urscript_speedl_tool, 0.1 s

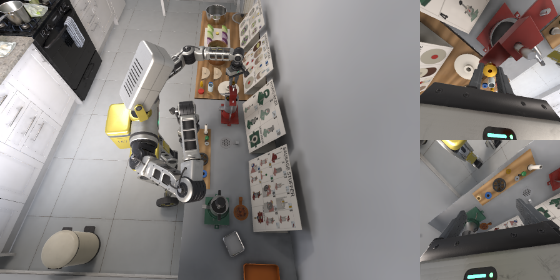R -68 781 442, 0 100 1, 40 -1 92, 110. L 182 907 928, -1 100 0, -88 0 -48, 28. Base. Camera 1161, 3 88 48, 100 -3 0

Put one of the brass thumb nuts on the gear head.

speedl(in_tool([0.000, 0.000, 0.000, 0.00, 0.00, 0.00]), a=5) # right
rq_move(0) # right
speedl(in_tool([0.000, 0.000, 0.027, 0.00, 0.00, 0.00]), a=5) # left
rq_move(255) # left
set_base([0.000, 0.000, 0.00])
